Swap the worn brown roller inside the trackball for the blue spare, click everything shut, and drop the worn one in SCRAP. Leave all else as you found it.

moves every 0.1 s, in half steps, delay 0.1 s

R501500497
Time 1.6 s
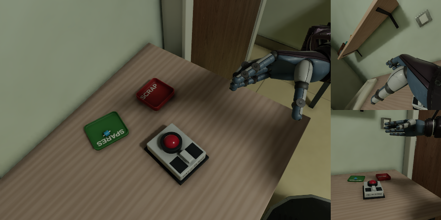C554 R532580313441516421420488558081t513490603i518589604m503590605r489590602l476588586e593619384

R500500496503500501500
R497506492507498500500
R493514488518494498500
R486524485532490499500
R482534483544484499500
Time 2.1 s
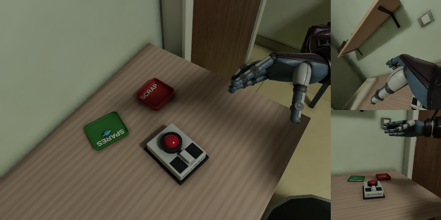C554 R532581312442521421418485556081t513490603i518589604m503590605r489590602l476588586e593618384

R478544480552480501500
R476554484561476500500
R473562491567472501500
R472566501569470504500
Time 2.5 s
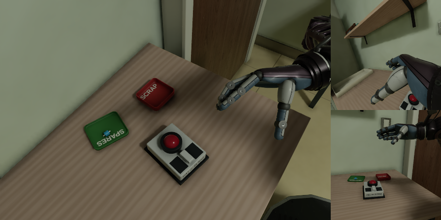C554 R528591309452549427412468536081t513490603i518589604m503590605r489590602l476588586e593613386

R470568512570468506500
R470566523569466509500
R468562536567466510500
R467556546562466513500e513456518
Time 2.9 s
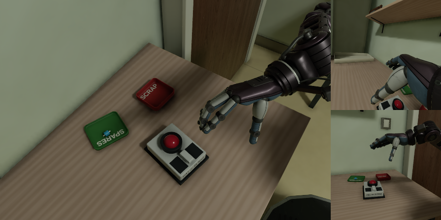C554 R522606312464578449410457497081t513490603i518589604m503590605r489590602l476588586e593606389

R467550556559468515500e511452514
R468542562553472517500e513458513
R468534567548476517500e515468512
R471524567543482516500e512474509
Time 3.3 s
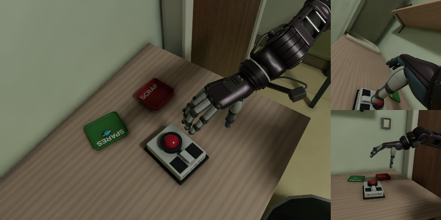C554 R515617325465590476419458460081t513490603i518589604m503590605r489590602l476588586e596597392

R476518564536484516500e516474511
R480514555530488514500e511480507
R484508546523492511500e509482506
R488504533517494508500
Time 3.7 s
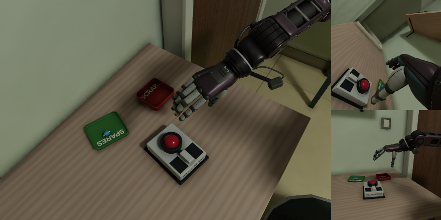C554 R509621339457590495429462441081t513490603i518589604m503590605r489590602l476588586e599592394

R494502518510496505500
R500500507
hold
R501500497
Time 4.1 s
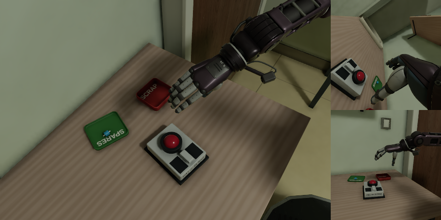C554 R508622344453588501432465436081t513490603i518589604m503590605r489590602l476588586e600591394

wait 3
R502498496
hold
R502498496
R502498496
hold
hold
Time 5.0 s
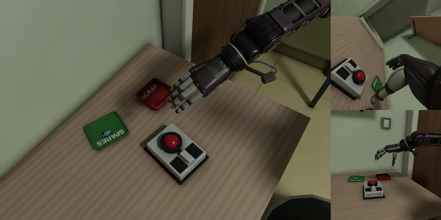C554 R508622344453588501432465436081t513490603i518589604m503590605r489590602l476588586e600591394

hold
R500512488498498497500
R498526478495496492500
R497546464490492487500
R494560457487490482500
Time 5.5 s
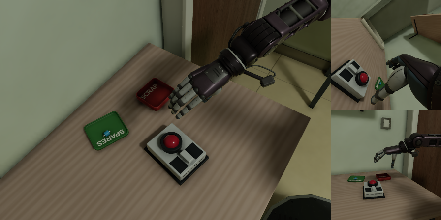C554 R508626341456590498432465435081t513490603i518589604m503590605r489590602l476588586e598591394

R494568452486490481500
R494566449484490482500
R496554460486492485500
R498538471491494489500e481516484
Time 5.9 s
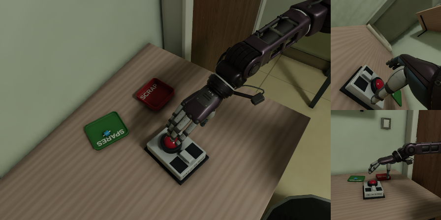C554 R507639331469594485432467434081t513490603i518589604m503590605r489590602l476588586e592598389

R499518484496496493500e489508490
R500504493499498498500e495502496
hold
R502500499
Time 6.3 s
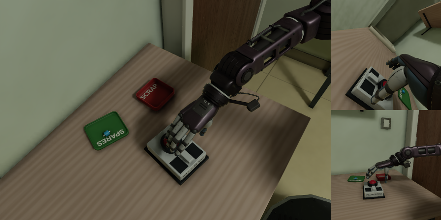C554 R506643329473594481433468433081t513490603i518589604m503590605r489590602l476588586e589600387

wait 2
Ri501500500r500493501l500499501
Rm501500500r500468497l501483506
Ri502500500m502500500r501447476l505456499
Rr502454458l506447476
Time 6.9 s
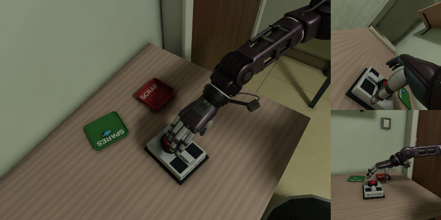C554 R506643329473594481433468433081t513490603i518589604m503590605r489580603l477584588e589600387

Rr502475461l504463460
Rr500496477l501487466
Rr500499493l500501485
Rr500500495l501501495
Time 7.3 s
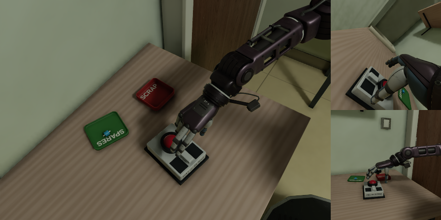C554 R506643329473594481433468433081t513489603i520589604m505590605r491534561l482532555e589600387

R501506497t500505501i500494501m500495500
R502520499l500500498
R502534499m500495500l500500499
R502544499t500505501m500499500r500500499
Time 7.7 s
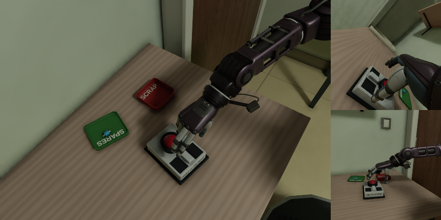C554 R506645329473594481433468433079t513493604i520584605m505586605r491534556l482533550e589601387

R502544499t500510502i500496501m500497501r500500498l500500499
R502538499t500501500i501500500m500498500r500500499l501500500
R501532497i500501500l500500501
R502528496r500500501l500500501
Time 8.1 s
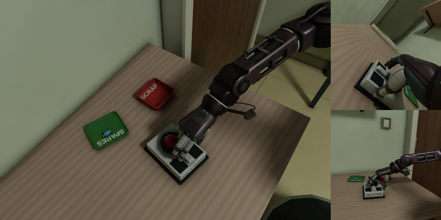C554 R506653329473594481433468433069t513500606i520581606m505583606r492534555l482533550e589606386

R501520497i500501500
R502510499
hold
Ri500499500
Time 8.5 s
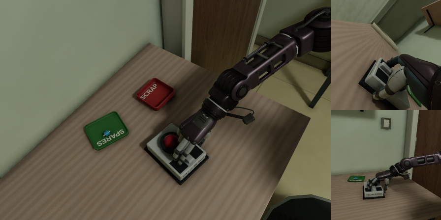C554 R507657329472594481433467434075t513496604i520584605m505583605r492533556l482533550e589609385

Ri500498500
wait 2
R501500497i500497500m500498501
R501494497
R501490497
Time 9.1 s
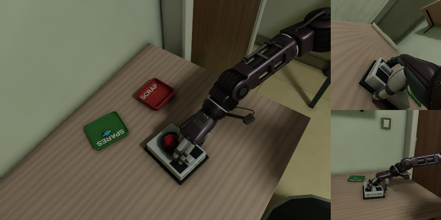C554 R507657329472594481433467434074t513496604i520583605m505583605r492533556l482533550e589609385

R501486497
Ri500501500
Rm500501500
hold
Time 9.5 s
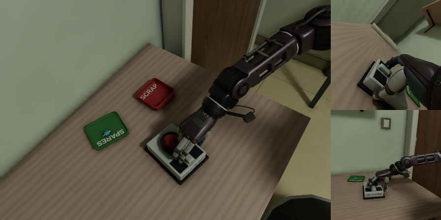C554 R507655329473594481433468433073t513496604i520582605m505582606r492533556l482533550e589607386

Rt500512500i500487500m500489499
hold
Rt500512500i500488500m500488500
Rt500498500i500501500m500495500
Rt500509500i499495500r500500499l500500499
Rt501520499i499490500m500493499r500500498l501500498
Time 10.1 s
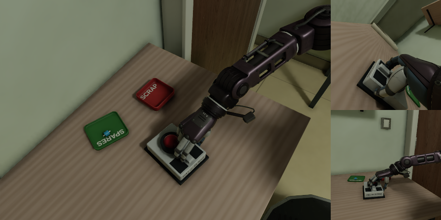C554 R506655329473594481433468433058t513502605i520573605m505572605r492533556l482533550e589607385

Rt502529496i499486499m500489498r500500497
R502498499m500488498l501500498
R502494499t502528496i499485498m500487497r500500498l501500498
R501490497r500500498
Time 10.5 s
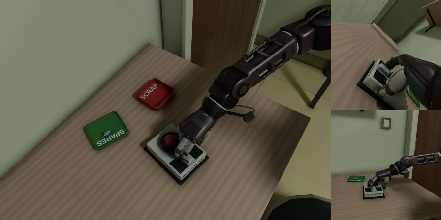C554 R507655329473595482433468433054t513506605i520572605m505572605r492533553l482533548e589607386

R502488496t501527496r500500498l500500498
R502492496
Rt501528496i499487499r500500498l500500498
hold
Rr500500498l500501498
